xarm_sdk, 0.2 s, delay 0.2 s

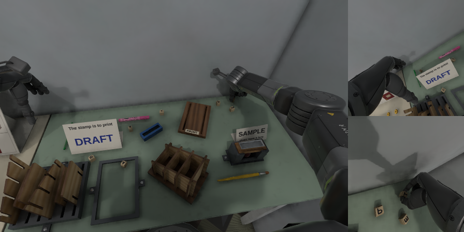R 633 -442 26, 0 0 -100, 62 -78 0, 3, tips 15 33 124, 16 59 126, 6 44 70, -10 40 62, -21 40 56. L 487 293 282, 0 0 -100, -100 0 0, 96, tips 15 12 123, 21 -106 124, 4 -106 125, -13 -107 122, -28 -104 102. Base. Camera 74 -16 633, 63 -13 -76, -21 -98 0
right.set_servo_cartesian([632.8, -441.8, 26.1, -179.9, -0.3, 38.5])
right.set_gripper_position(30)
right.move_thumb(15.4, 33.0, 124.0)
right.move_index(16.2, 59.0, 125.5)
right.move_middle(6.3, 43.7, 70.4)
right.move_ring(-9.9, 40.1, 62.2)
right.move_little(-20.9, 39.5, 55.9)
left.set_servo_cartesian([486.8, 292.6, 282.1, 179.9, -0.1, -90.0])
left.set_gripper_position(850)
left.move_thumb(15.0, 12.0, 123.1)
left.move_index(21.1, -105.7, 124.2)
left.move_middle(4.0, -106.2, 125.3)
left.move_ring(-12.5, -106.9, 121.5)
left.move_little(-28.1, -104.4, 102.2)
base.move(0.0, 0.0, 0.0)

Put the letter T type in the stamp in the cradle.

right.set_servo_cartesian([593.7, -413.7, 95.0, -179.8, -0.2, 38.6])
right.set_gripper_position(0)
right.move_thumb(16.2, 43.8, 121.1)
right.move_index(17.5, 47.4, 121.7)
right.move_middle(6.3, 43.8, 66.0)
right.move_ring(-9.9, 40.5, 57.9)
right.move_little(-20.9, 39.7, 53.5)
left.set_servo_cartesian([486.5, 292.5, 282.4, 179.9, 0.0, -90.0])
